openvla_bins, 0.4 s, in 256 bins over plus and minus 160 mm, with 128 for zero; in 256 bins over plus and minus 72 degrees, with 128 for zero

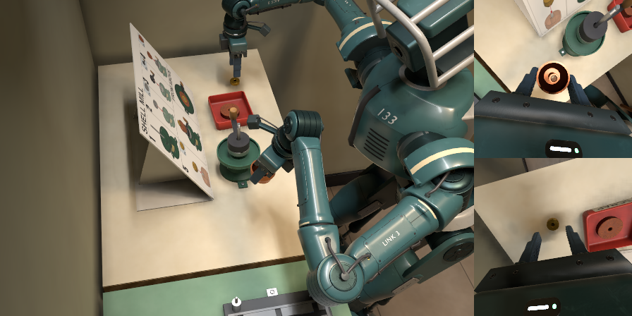R -6 -272 1624, -2 68 73, 20 72 -67, 49. L 61 27 1239, -33 43 84, 61 -58 54, 57. Base. Camera 1894, 0 -68 -73

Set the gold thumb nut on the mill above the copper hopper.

128 128 128 128 128 128 114 117 64 135 129 129 128 100 128 128 128
